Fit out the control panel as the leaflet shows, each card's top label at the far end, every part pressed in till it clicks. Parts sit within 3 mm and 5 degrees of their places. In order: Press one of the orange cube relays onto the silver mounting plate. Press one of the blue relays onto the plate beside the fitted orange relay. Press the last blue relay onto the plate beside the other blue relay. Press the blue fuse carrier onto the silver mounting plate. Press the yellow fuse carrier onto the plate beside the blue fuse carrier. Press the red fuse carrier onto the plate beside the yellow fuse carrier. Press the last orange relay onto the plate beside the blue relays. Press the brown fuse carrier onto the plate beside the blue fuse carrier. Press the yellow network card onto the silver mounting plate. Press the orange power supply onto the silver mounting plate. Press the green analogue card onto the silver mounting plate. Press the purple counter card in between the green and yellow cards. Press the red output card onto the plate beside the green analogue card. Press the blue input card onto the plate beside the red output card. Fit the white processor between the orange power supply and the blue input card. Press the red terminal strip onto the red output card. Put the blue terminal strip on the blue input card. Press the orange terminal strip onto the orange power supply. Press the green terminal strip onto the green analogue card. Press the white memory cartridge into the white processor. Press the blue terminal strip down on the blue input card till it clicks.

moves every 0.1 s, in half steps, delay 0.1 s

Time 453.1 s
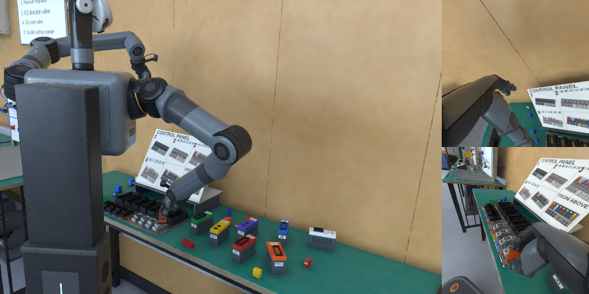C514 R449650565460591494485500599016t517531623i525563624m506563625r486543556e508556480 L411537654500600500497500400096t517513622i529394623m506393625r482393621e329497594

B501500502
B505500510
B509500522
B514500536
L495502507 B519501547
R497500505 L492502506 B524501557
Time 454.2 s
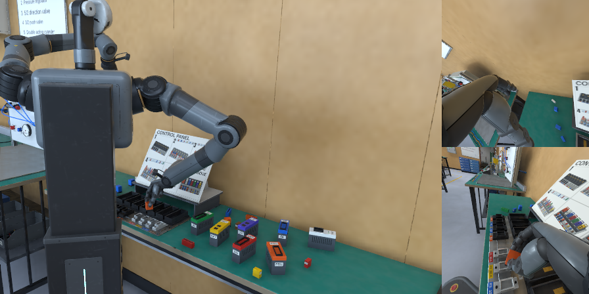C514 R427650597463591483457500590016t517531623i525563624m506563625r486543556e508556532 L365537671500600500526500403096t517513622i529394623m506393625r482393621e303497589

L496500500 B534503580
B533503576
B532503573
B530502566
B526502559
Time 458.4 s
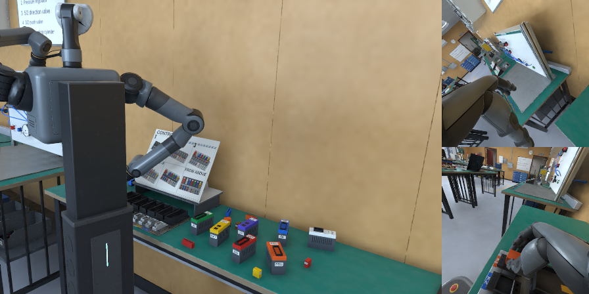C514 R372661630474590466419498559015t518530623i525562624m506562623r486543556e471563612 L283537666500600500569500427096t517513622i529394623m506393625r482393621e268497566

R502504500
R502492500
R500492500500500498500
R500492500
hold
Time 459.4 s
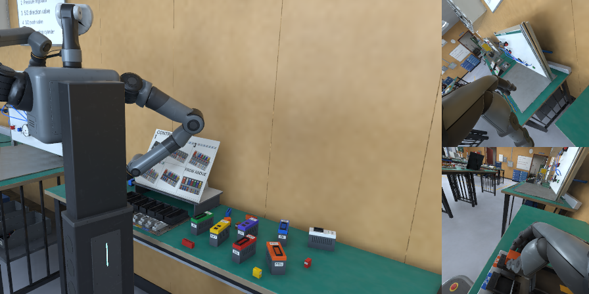C514 R372660630475591467419499559017t517529624i525563624m506563624r486543556e471563611 L283537667500600500569500427096t517513622i529394623m506393625r482393621e268497566

R502496498t500499500i500502500m500502500
R500486500t500499500i500502500m500502500
R498464508500504498500t500494500i501505500m500506500r500499502
R497446518500510494500t500488499i501511500m500511500r500499505
R490442540500520488500t500487499i501512500m500512500r500499505
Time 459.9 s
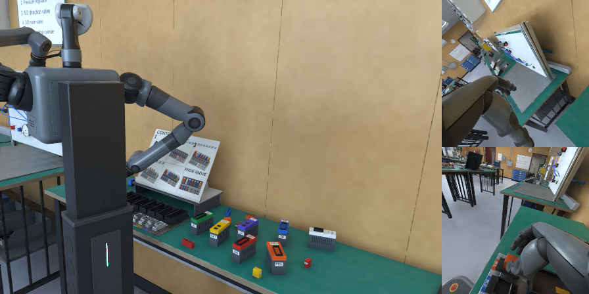C514 R372655631475591467420500560028t517525624i525568624m506568624r487542557e472560612 L283537667500600500569500427096t517513622i529394623m506393625r482393621e268497566

R484452565501532482500t500492500i501508500r500499505
R483476589501546476500r500499505
R486500604501556474500r500499505e466566497
R494514610503560474500t500501500e454578502
R502520614505560474500e444580504
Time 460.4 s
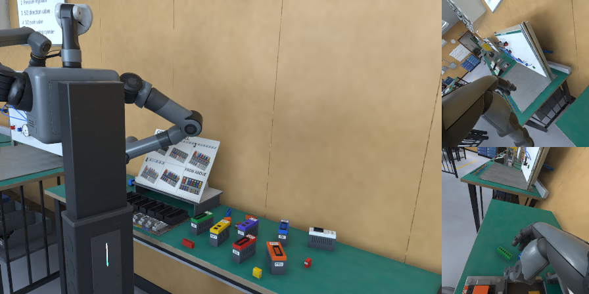C514 R369648656482596477456513589048t517514624i526578624m506579624r487540566e468569611 L283537667500600500569500427096t517513622i529394623m506393625r482393621e268497566

R512522615505560474500e438576508
R518524611507562476500e433570515
R522524611509562478500e429562521
R524522613511562480500e425556529
R526522609511560482500e423546535
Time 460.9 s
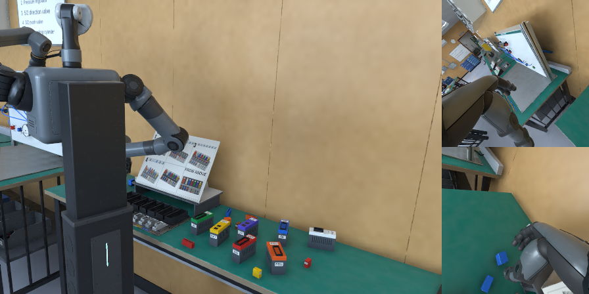C514 R374653683491599488508513599047t517515623i526578624m506579624r487540566e454584614 L283537667500600500569500427096t517513622i529394623m506393625r482393621e268497566

R526522603511558484500e422538539
R521518585511548486500
R515514567510538490500
R510508544508524494500
R507504524504514496500
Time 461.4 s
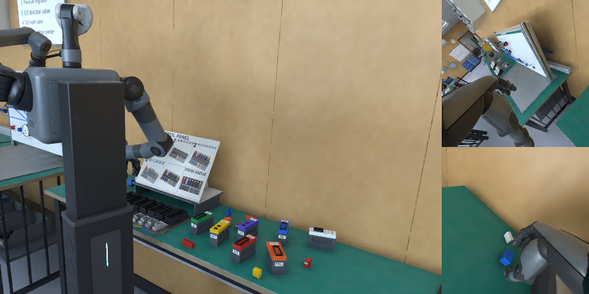C514 R380658707499600499552501586047t517515623i526579624m506579624r487540566e434593624 L283538667500600500569500427096t517513622i529394623m506393625r482393621e268497566

R504502510
hold
hold
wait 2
R500508498500502500500t500505500i500496500m500495500
R502516498500504500500
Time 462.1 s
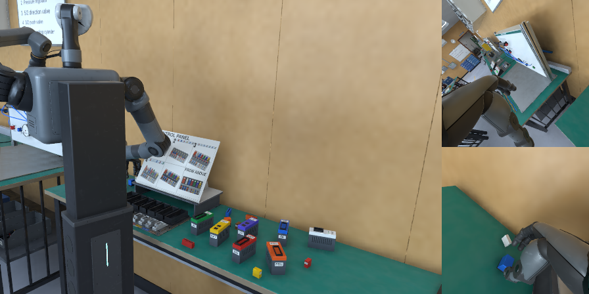C514 R380658708500600500554500584047t517515623i526579624m506579624r487540566e432594625 L283537667500600500569500427096t517513622i529394623m506393625r482393621e268497566

R502524498500504500500t500505500i500496500m500495500
R502528498500504500500t500504500i500496500m500495500
R502526498t500504500i500496500m500495500
R500520498t500504500i500496500m500495500
Rt500504500i500496500m500495500
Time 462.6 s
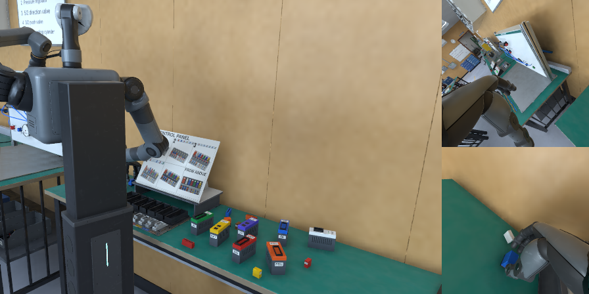C514 R381664708500600500557500582033t517522624i526572624m506571624r487540566e430595625 L283537667500600500569500427096t517513622i529394623m506393625r482393621e268497566

R500502500t500504500i500496500m500495500
Rt500504500i500496500m500495500
Rt500499500i500496500m500501500
Ri500496500m500501500
Rt500508498i500498499m500496498
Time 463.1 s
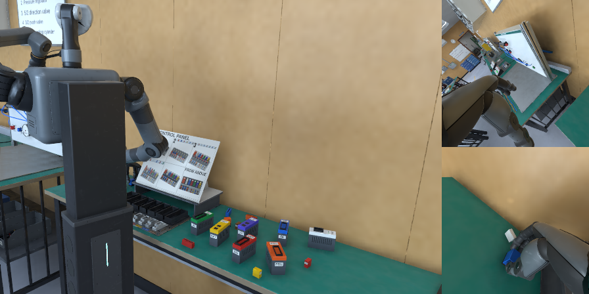C514 R381666708500600500557500582027t517524624i525566625m506567625r487540566e429595625 L283537667500600500569500427096t517513622i529394623m506393625r482393621e268497566

Rt502523494i499493498m500489496r500500498
R500492498t504534487i499487495m500484493r500500497
R498482494t504535486i499483495m500482493
R497470480i499483494m500482492r500500497
R492460458r500500497e523498481
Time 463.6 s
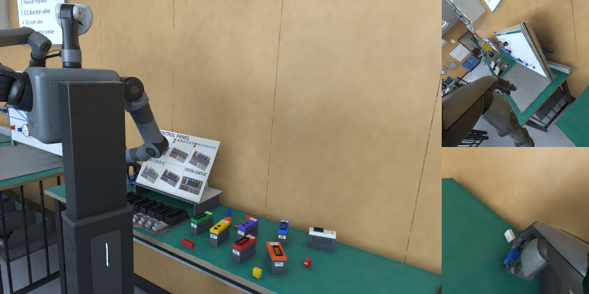C514 R380663707500600500557500582022t517528623i525566624m506566625r487540564e431595623 L283537667500600500569500427096t517513622i529394623m506393625r482393621e268497566

R487454427e527500467
R484454403r500500497e528502451
R482460387500502500500e526504441
R485464377e524502437
R489466373r500501498e527500433
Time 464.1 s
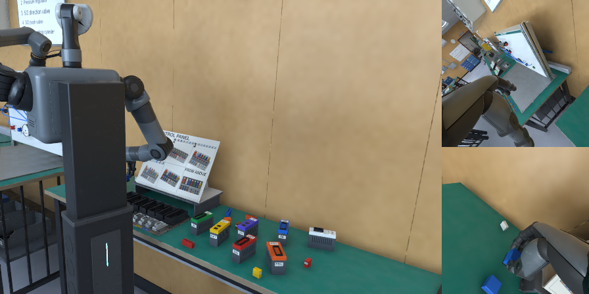C514 R377653687500600500557500582022t517528623i525566624m506566625r487541560e437595614 L283537667500600500569500427096t517513622i529394623m506393625r482393621e268497566

R495468372e529494433
R503468374e531488433
R509470374r500501499e533482433
R515476372e537476433
R517488375e536472437
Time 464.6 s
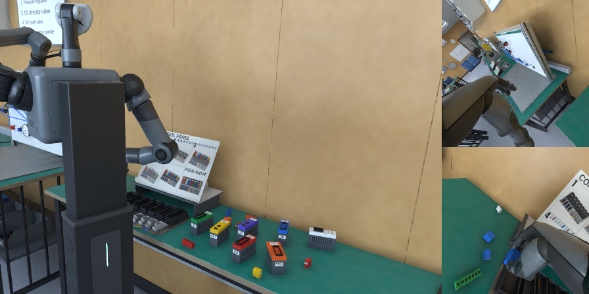C514 R377644653500600501557500582022t517528623i525566624m506566624r487542557e445593595 L283537667500600500569500427096t517513622i529394623m506393625r482393621e268497566

R518510385498502500500e530472445
R516534403e522476457
R511550430
R508554456
R503542480
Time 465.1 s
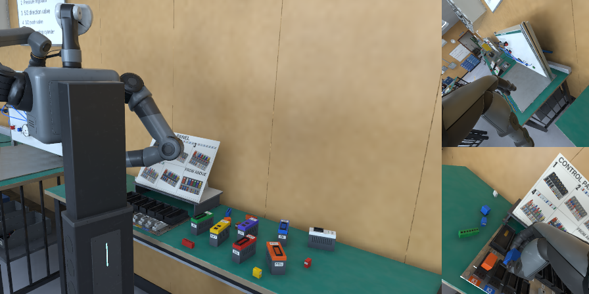C514 R381649626500600501558500582022t516528623i525566624m506566624r487542557e452586583 L283537666500600500569500427096t517513622i529394623m506393625r482393621e268497566

R500526494
R500512498
hold
hold
hold
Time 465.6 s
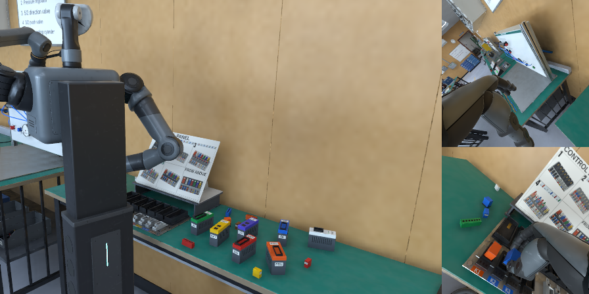C514 R381655623500600500558500582022t516528623i525566624m506566624r487542557e452586581 L283537667500600500569500427096t517513622i529394623m506393625r482393621e268497566

hold
R500510498502496502500
R502518496502492502500
R502522496
R500522498500498502500
R500526500
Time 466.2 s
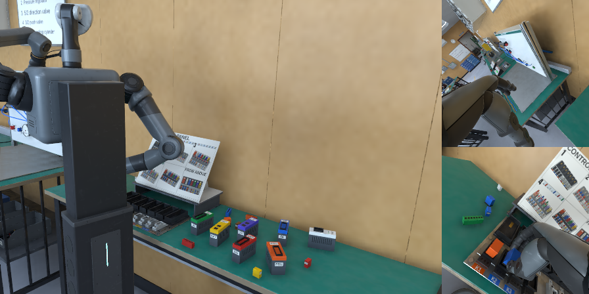C514 R382658623499600501555500584022t516528623i525566624m506566624r487542557e453586582 L283537667500600500569500427096t517513622i529394623m506393625r482393621e268497566

R500532498500500500500e496506510
R500528498
hold
hold
hold
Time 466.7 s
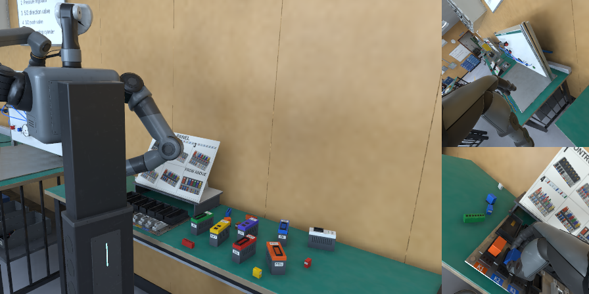C514 R381661623498600502555499584022t516527623i525565624m506565624r487542557e452586583 L283537666500600500569500427096t517513622i529394623m506393625r482393621e268497566

hold
R502506498
R502494498
R502494498
R500494498
hold
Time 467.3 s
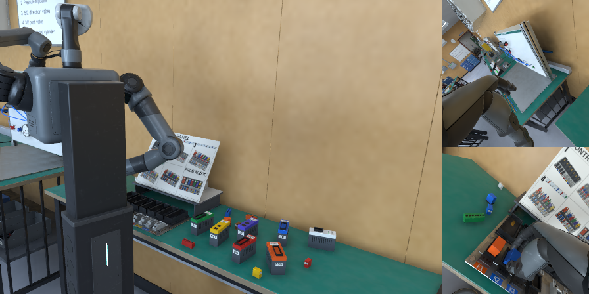C514 R381661623499600501555500584022t516527623i525565624m506565624r487542557e452586583 L283538667500600500569499427096t517513622i529394623m506393625r482393621e268497566

hold
R500500500t503527491i499488497m500486495
R500504500t501509498i500496499m500495499
R500504498t500499500i500501500m500501500
Rt500499500i500501500m500501500
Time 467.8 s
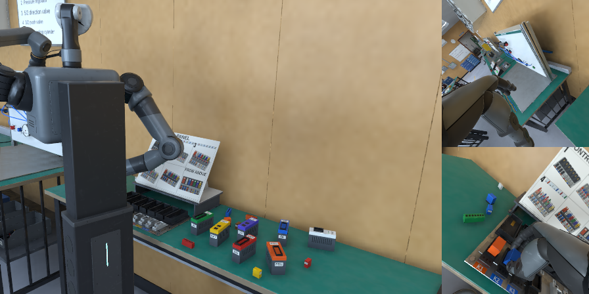C514 R381661623499600502555499584023t516526623i525566624m506566625r487542557e452586583 L283537666500600500569500427096t517513622i529394623m506393625r482393621e268497566

R500498500t500499500i500502500m500502500
R500488500t500498500i500502500m500502500
R498468502500498500500t500494500i501506500m500505500r500499501
R492450506500494500500t500488500i501511500m500510500r500499505
R479444519500482500500t500491500i501508500r500499505e509498524
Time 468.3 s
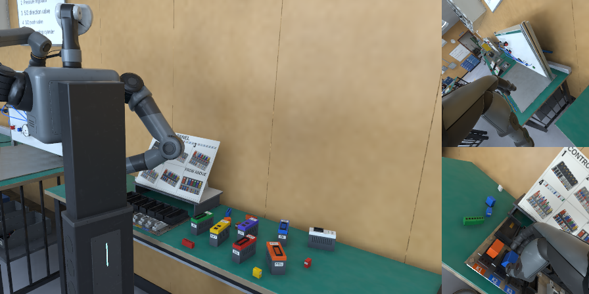C514 R381655623498600501553500585038t516519624i526574624m506573625r487541559e453585583 L283537667500600500569500427096t517513622i529394623m506393625r482393621e268497566

R465450535500468500500t500496500r500499506
R454472554500454498500m500502500r500499505
R451494568500446498500
R459510577500442500500r500500502e513490591
R471518581500440500500r500500501e522472597
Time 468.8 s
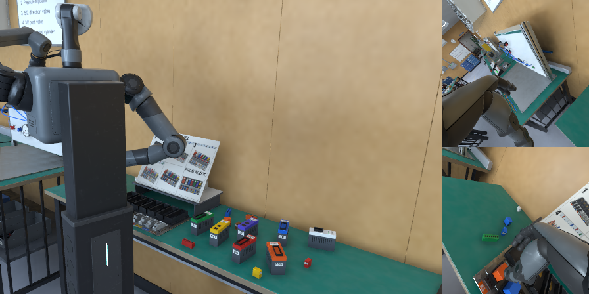C514 R370648636499600501519499598047t516515623i526578624m506578625r487540566e454586595 L283537667500600500569500427096t517513622i529394623m506393625r482393621e268497566

R485520585500440500500e526458595
R495520590500440502500e529446591
R502522594500440502500e527436591
R506522594500440502500
R509520592500442502500
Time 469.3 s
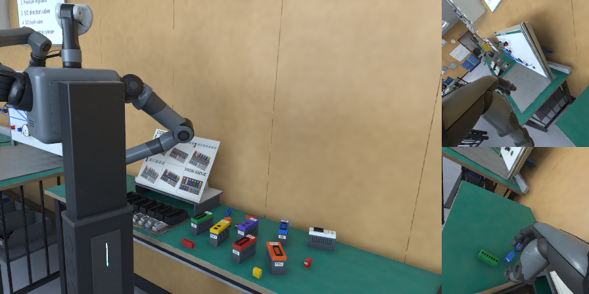C514 R368654660500600501464499593047t516515623i526578624m506578625r487540566e460575621 L283537667500600500569500427096t517513622i529394623m506393625r482393621e268497566

R511518586498446500500
R509514572498456500500
R508512556500468502500
R507508534500480502500
R505502518500488500500
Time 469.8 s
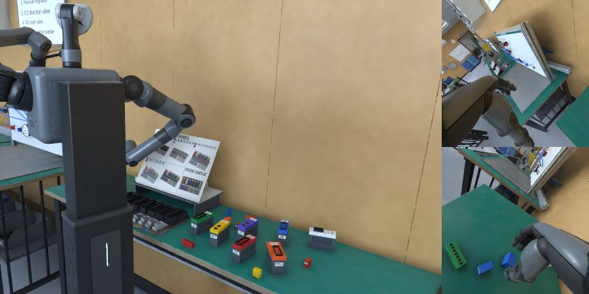C514 R369658679500600500429500571047t516515623i526578624m506578625r487540566e459562638 L283538667500600500569500427096t517513622i529394623m506393625r482393621e268497566

R502500508
hold
hold
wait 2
R498506500500502502500t500505500i500496500m500495500
R498516500
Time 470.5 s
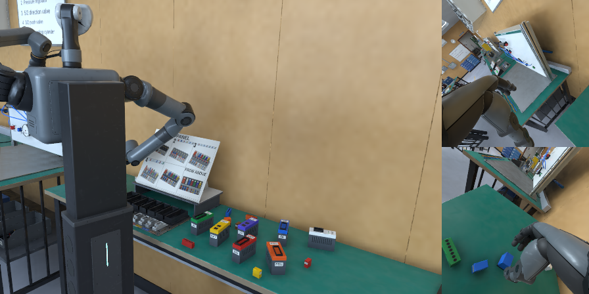C514 R370658681500600500427500568047t516515623i526578624m506578625r487540566e459560640 L283537667500600500569500427096t517513622i529394623m506393625r482393621e268497566

R498524502500502500500t500505500i500496500m500495500
R498528502500502500500t500504500i500496500m500495500
R498526502500502500500t500504500i500496500m500495500
R498520500t500504500i500496500m500495500
R500510500t500504500i500496500m500495500
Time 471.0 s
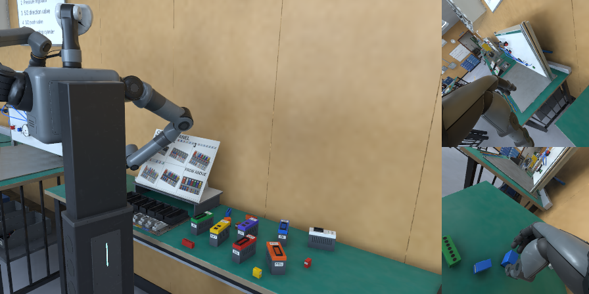C514 R369664681500600500428500570033t516522624i526572624m506570625r487540566e457566638 L283537667500600500569500427096t517513622i529394623m506393625r482393621e268497566

Rt500504500i500496500m500495500
Rt500504500i500496500m500495500
Rt500499500i500496501m500500499
R500498500i500498500
R500492500t501515496i500495498m500492497r500500499
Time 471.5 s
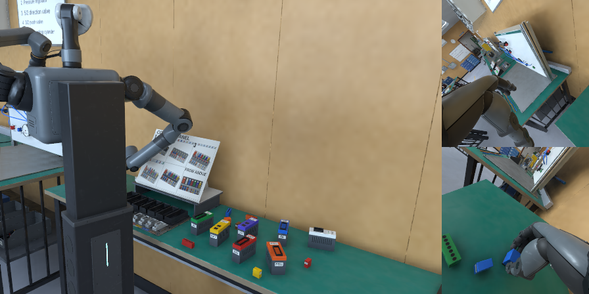C514 R369665681500600500428500570026t516524624i525567625m506566625r487540566e456567637 L283537667500600500569500427096t517513622i529394623m506393625r482393621e268497566

R500482496500498500500t503529491i499490496m500486495r500500497
R501464486500492500500t505537485i499485495m500482493
R501448472500482500500t504535486i499484495r500500497e517444521
R500440450500466500500m500482492r500500497e521424525
R501440428500452502500i499483494r500500497e519418523
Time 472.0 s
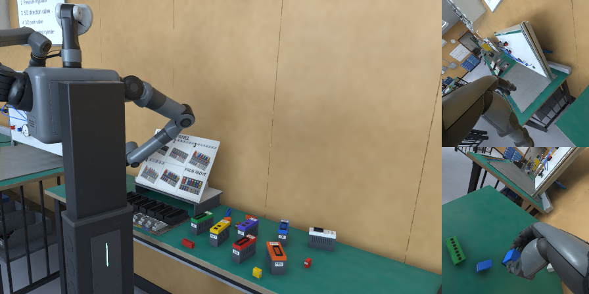C514 R369656677500600500422500562022t517527623i525566624m506565625r487540563e460556641 L283537667500600500569500427096t517513622i529394623m506393625r482393621e268497566

R501452414500444502500r500500497
R504464406498438500500
R504472402498434500500r500501497
R506476404498434500500
R510478406498434502500
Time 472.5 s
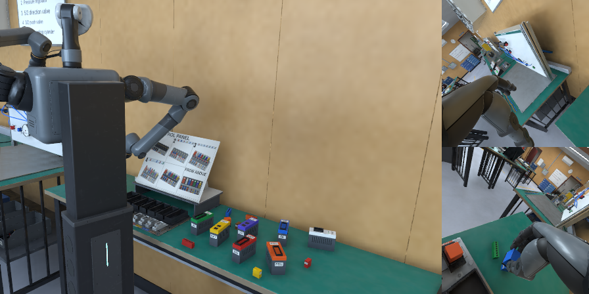C514 R370646656500600501402500518022t516527623i525566624m506565625r487540559e461541645 L283537667500600500569500427096t517513622i529394623m506393625r482393621e268497566

R517478413498434502500m500481491r500501499
R525480423498442500500
R528482437500450500500
R532486441500450502500
R546490436498442502500e475470519
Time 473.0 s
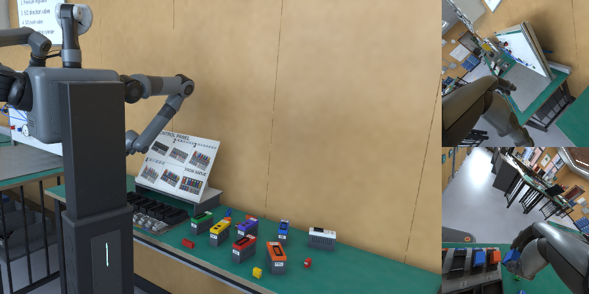C514 R374641634500600501407500463022t516527623i525566624m506565624r487542557e454528653 L283537667500600500569500427096t517513622i529394623m506393625r482393621e268497566

R558502436498438500500
R564530442498444496500
R554550454498454498500
R537560469498468500500
R521560483498482500500
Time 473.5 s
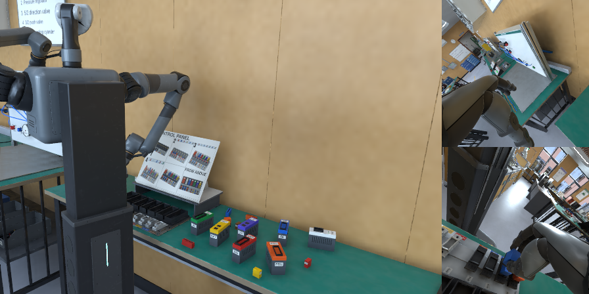C514 R387645619499600501435500424022t516527623i525566624m506565624r487542557e449527658 L283537667500600500569500427096t517513622i529394623m506393625r482393621e268497566

R508542492
R502524498500498498500
hold
hold
hold
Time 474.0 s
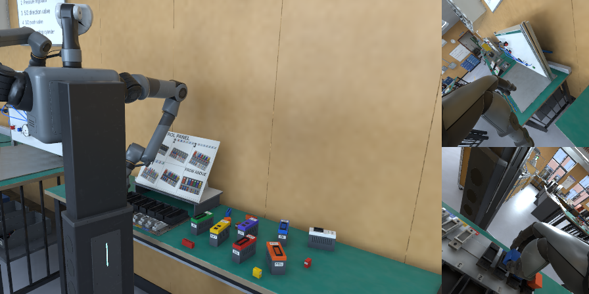C514 R390655616500600500442500419022t516527623i525566624m506565624r487542557e446536659 L283537667500600500569500427096t517513622i529394623m506393625r482393621e268497566

hold
hold
R500510500502494504500
R500520500504490508500
R498522500
R500520500502498502500
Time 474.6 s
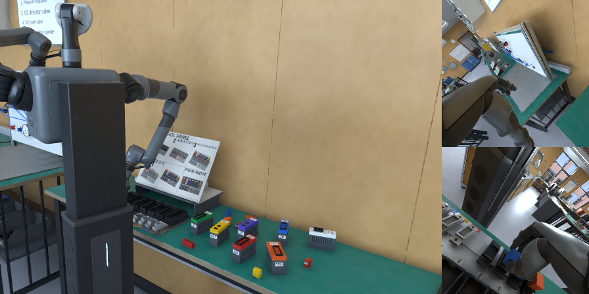C514 R390658616497600501445499416022t516527623i525566624m506565624r487542557e447538659 L283537667500600500569500427096t517513622i529394623m506393625r482393621e268497566

R500526500
R500530500
R500526500i499484495m500482493r500501499
hold
hold
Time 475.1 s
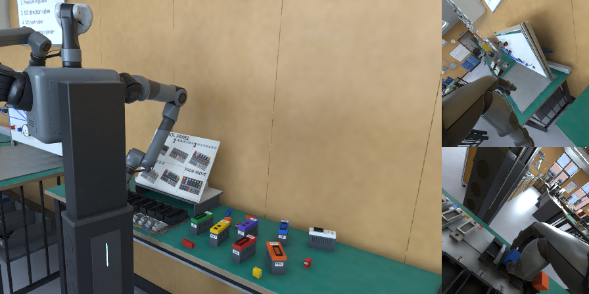C514 R390661616496600502446499416022t516526623i525564624m506564624r486543556e446541659 L283537666500600500569500427096t517513622i529394623m506393625r482393621e268497566

hold
R502506502
R502494502
R500494502
hold
hold
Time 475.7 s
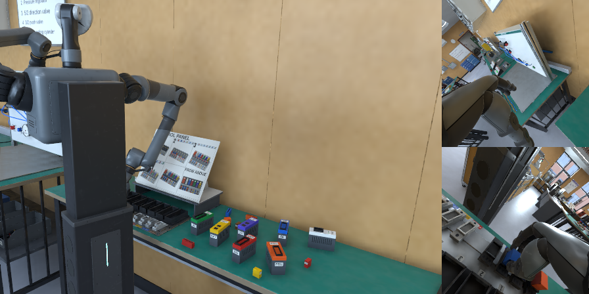C514 R390661617496600502446499416022t516527623i525566624m506565625r486543556e446541659 L283538667500600500569500427096t517513622i529394623m506393625r482393621e268497566

R500496500
Rt503526491i499487496m500486494
R500500500t501509498i500496499m500495498
R500504500t500499500i500501500m500501500
Rt500499500
Rt500499500i500502500m500502500
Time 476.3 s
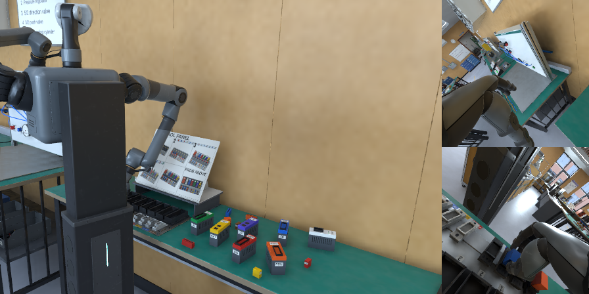C514 R390661617496600502446499416026t516525623i525567625m506567625r486543556e446541659 L283537667500600500569500427096t517513622i529394623m506393625r482393621e268497566

R500496500t500499500i500502500m500502500
R500486502t500495500i501506500m500506500r500499502
R496468508500504500500t500493500i501507500m500508500r500499505
R491454520500510500500t500495500i500505500m500506500r500499505
R482452541498522500500m500502500r500499505
